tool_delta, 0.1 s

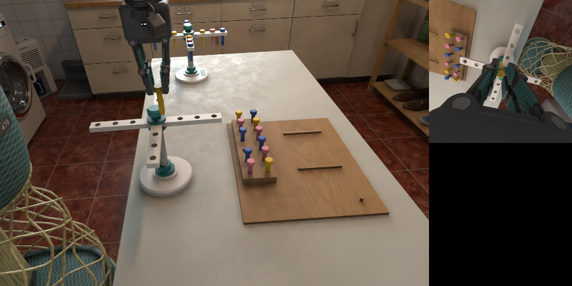R -120 268 545, 1 100 0, -99 1 -10, 17. Base. Camera 573, -2 62 79, 100 2 0

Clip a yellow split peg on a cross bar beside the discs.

R508516516499500500483 B500500500
